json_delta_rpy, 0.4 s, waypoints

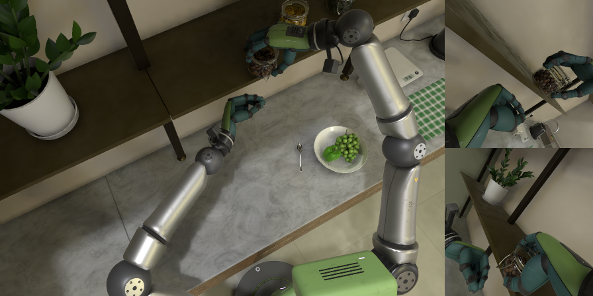R 610 -75 1569, 23 36 -90, 59 69 42, 62, tips 20 8 124, 23 82 125, 3 87 125, -14 86 122, -28 83 110. L 571 -57 1461, 2 -100 -3, -100 -2 3, 0, tips 16 -42 124, 19 -52 123, 5 -38 116, -10 -43 56, -22 -42 51. Camera 148 189 2173, 42 -12 -90, -38 -93 -5

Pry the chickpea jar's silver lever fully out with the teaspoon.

{"right": {"rotation": {"roll": 0.0, "pitch": -0.1, "yaw": 0.0}, "grip": 0.97, "thumb": {"thumb_x": -5.4, "thumb_y": -18.7, "thumb_z": -0.5}, "index": {"index_x": -1.1, "index_y": 20.9, "index_z": 0.9}, "middle": {"middle_x": 1.3, "middle_y": 16.5, "middle_z": 0.4}, "ring": {"ring_x": 1.1, "ring_y": 19.2, "ring_z": 0.4}, "little": {"little_x": 0.1, "little_y": 17.3, "little_z": -5.2}}, "left": {"position": {"x": -0.1, "y": 0.0, "z": 0.1}, "thumb": {"thumb_x": -7.7, "thumb_y": 0.6, "thumb_z": -0.4}, "index": {"index_x": 0.8, "index_y": 9.2, "index_z": -3.6}, "middle": {"middle_x": -0.5, "middle_y": 0.3, "middle_z": -0.5}, "ring": {"ring_x": -0.2, "ring_y": 0.1, "ring_z": -0.4}, "little": {"little_x": 0.7, "little_y": 0.9, "little_z": 0.6}}}
